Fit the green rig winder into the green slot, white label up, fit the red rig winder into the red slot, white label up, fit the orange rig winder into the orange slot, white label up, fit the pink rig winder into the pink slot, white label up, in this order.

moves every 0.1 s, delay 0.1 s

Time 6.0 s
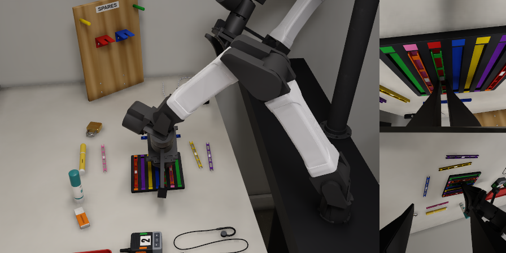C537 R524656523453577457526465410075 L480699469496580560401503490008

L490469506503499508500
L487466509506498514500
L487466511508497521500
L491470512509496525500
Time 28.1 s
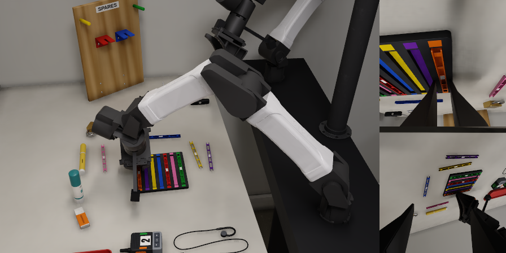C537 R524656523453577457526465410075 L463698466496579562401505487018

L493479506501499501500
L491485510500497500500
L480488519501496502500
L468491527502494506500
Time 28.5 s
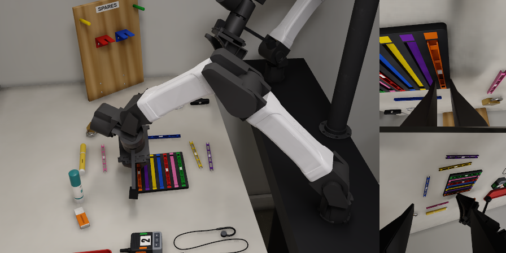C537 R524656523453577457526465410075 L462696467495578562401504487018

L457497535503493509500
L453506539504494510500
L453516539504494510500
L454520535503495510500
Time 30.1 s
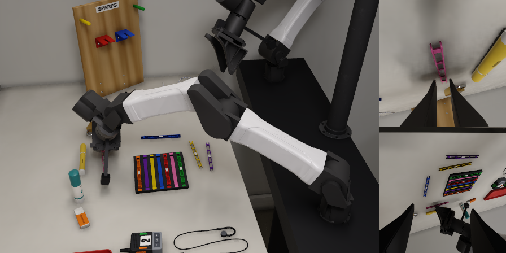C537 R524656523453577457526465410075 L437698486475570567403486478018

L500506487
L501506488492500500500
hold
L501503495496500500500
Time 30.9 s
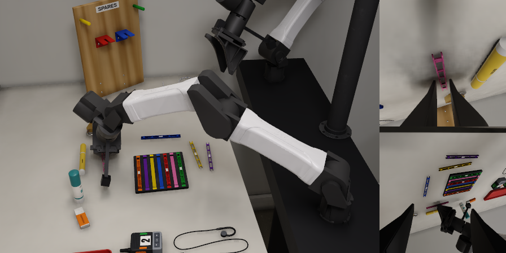C537 R524656523453577457526465410075 L437699483474574562404484478018

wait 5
L495486501500500503500
L492472502502501505500
L493465502
L494458502
L494450508504502509500
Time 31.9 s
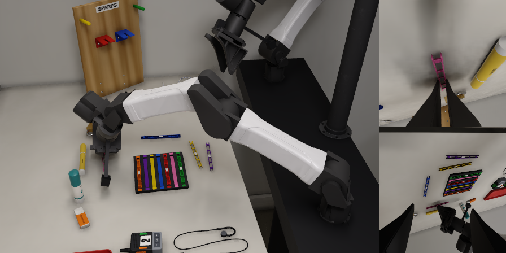C537 R524656523453577457526465410075 L437699483474574562404484478008

L495441512507504515500
L504437510509504519500
L518440506510505521500
L534451501510506520500
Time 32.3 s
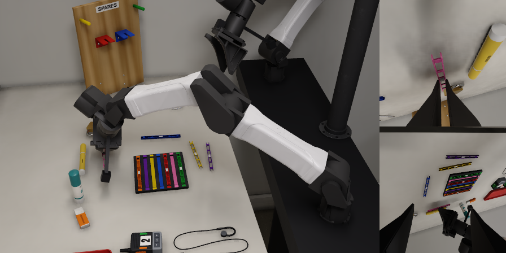C537 R524656523453577457526465410075 L438693483471572564404481478008

L543459499509506519500
L549467499509506518500
L552474498508506517500
L554480496508506516500
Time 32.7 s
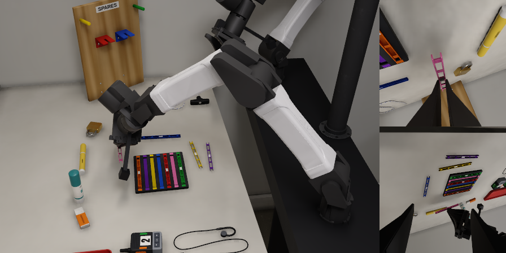C537 R524656523453577457526465410075 L452686479467566567406474480008

L554483495508506515500
L551487494507506514500
L547490495
L539493497
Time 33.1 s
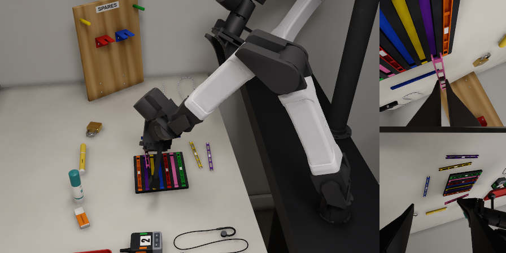C537 R524656523453577457526465410075 L471687474465562570407469481008

L533498498505504509500
L527508499503504505500
L523516498502503502500
L517515500501503501500
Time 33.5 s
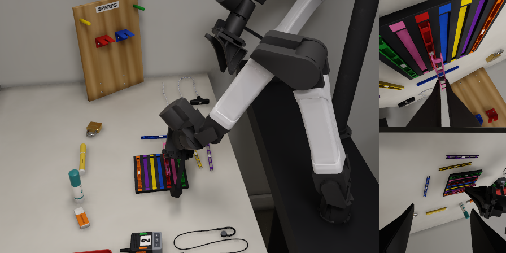C537 R524656523453577457526465410075 L483691471465560572407467483008

L513512502501503501500
L511509503501503500500
L509508503
L509508503500503499500
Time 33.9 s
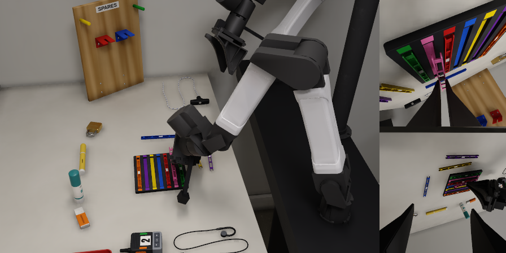C537 R524656523453577457526465410075 L487694470465560572407467483008

hold
hold
L500507501500501498500
L494507499500500498500
L493509499500499497500
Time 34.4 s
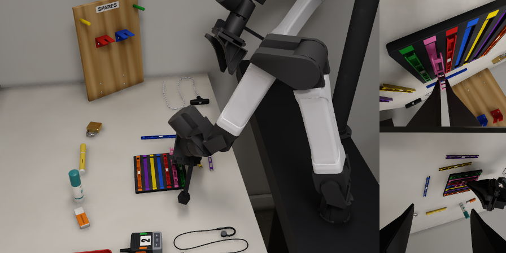C537 R524656523453577457526465410075 L487694469465560572407467483008

L494510499500500496500
L497509500500500495500
L502509498499501494500
L507511497498501491500
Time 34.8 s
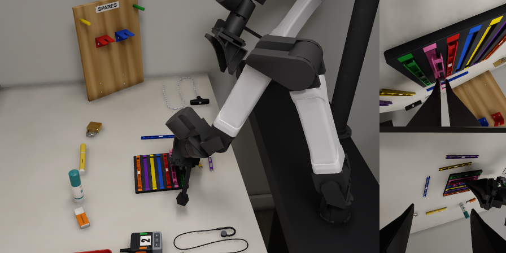C537 R524656523453577457526465410075 L486696469466561572407468483008

L511513496498501488500
L513514496497501486500
L514514495496501484500
L511513494
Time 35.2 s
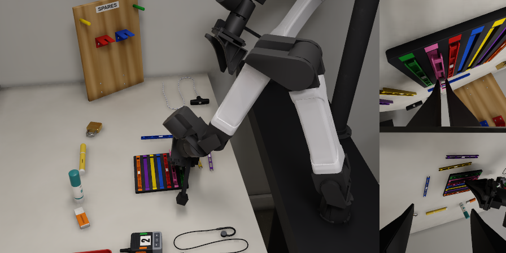C537 R524656523453577457526465410075 L487696469469563571405472484008

L509512492497500487500
L508512491
L507512490498500490500
L507512492498500490500
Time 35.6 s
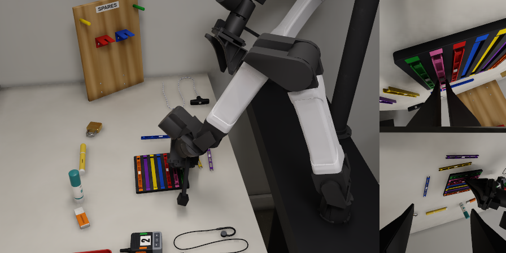C537 R524656523453577457526465410075 L488698468474567570404479484008

L509513493496501488500
L510515493495501485500
L511515493494501483500
L510514494495501482500
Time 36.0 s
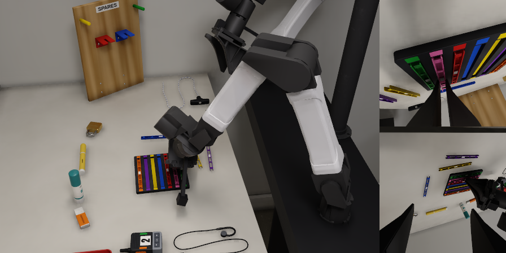C537 R524656523453577457526465410075 L488698468478569569402484485008

L508512495495501484500
L504509496497501488500
L499507497498501493500
L498506497
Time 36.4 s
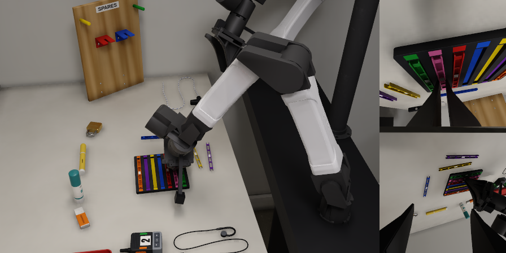C537 R524656523453577457526465410075 L487698468485573567401494485008

hold
hold
L499506497500500498510
hold
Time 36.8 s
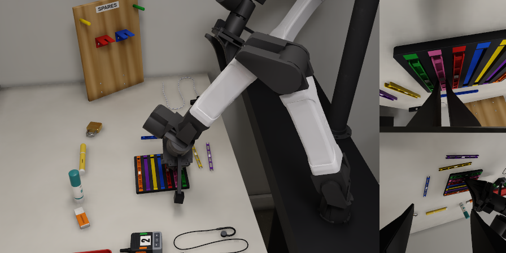C537 R524656523453577457526465410075 L487698468487573567401495486012

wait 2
L495493499501500501500
L493481500502500504500
L498473498501502501500
L505465493501503499500
L509451484501504498500
